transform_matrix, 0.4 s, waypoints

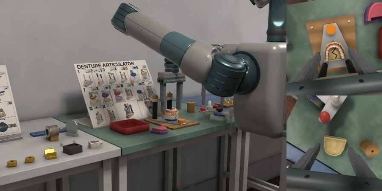R 562 -285 876, 0 0 -100, 89 46 0, 82. L 550 10 889, 0 1 -100, 0 100 1, 82. Base. Camera -615 1078 1220, 78 -61 -17, -61 -79 1
right matrix: -0.461 0.887 -0.001 0.562 0.887 0.461 0.000 -0.285 0.000 -0.001 -1.000 0.876; gripper: 0.082
left matrix: -1.000 0.000 -0.003 0.550 0.000 1.000 0.005 0.010 0.003 0.005 -1.000 0.889; gripper: 0.082
base: 0.000 0.000 0.000

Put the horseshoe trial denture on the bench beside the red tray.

right matrix: -0.461 0.887 -0.001 0.562 0.887 0.461 -0.001 -0.285 0.000 -0.001 -1.000 0.876
left matrix: -1.000 0.000 0.003 0.550 0.000 1.000 0.000 0.010 -0.003 0.000 -1.000 0.885; gripper: 0.042
